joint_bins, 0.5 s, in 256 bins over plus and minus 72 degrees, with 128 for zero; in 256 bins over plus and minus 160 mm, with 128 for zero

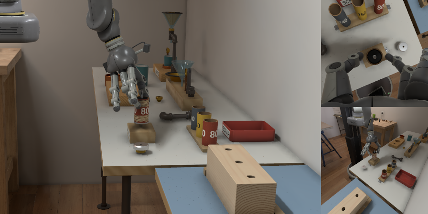R joints 46 37 13 137 22 -25 76, 462 -260 950, 40 -25 -88, -54 -84 0, 62, tips 0 -44 176, 30 125 157, 0 42 178, -30 125 157. Torso joints 905. Camera 56 -1859 1330, 28 93 -24, 96 -28 3

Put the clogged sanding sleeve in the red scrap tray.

128 128 128 128 128 128 128 71 128 135 128 128 125 130 128 117 127 128 125 130 128
